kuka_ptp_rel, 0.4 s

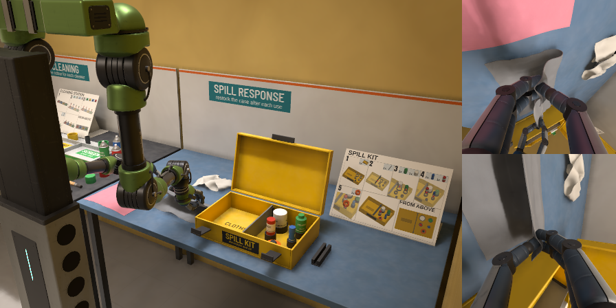R joints -19 -7 91 -3 -76 20, 516 -113 891, 75 -1 -66, 66 0 75, 0, tips 0 -4 145, 12 3 148, -12 6 147. L joints -1 -8 83 74 -26 118, 533 110 888, 35 -43 -83, 88 -16 46, 0, tips 0 4 145, 12 -3 148, -12 -1 147. Torso joints 798. Base. Camera -700 -1067 1736, 78 50 -38, 54 -84 -1

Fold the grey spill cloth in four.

R: PTP_REL {A1 -1.83, A2 -2.15, A3 -2.74, A4 -0.83, A5 5.31, A6 2.40}
L: PTP_REL {A1 -2.16, A2 -2.60, A3 -3.54, A4 25.51, A5 4.19, A6 -27.44}
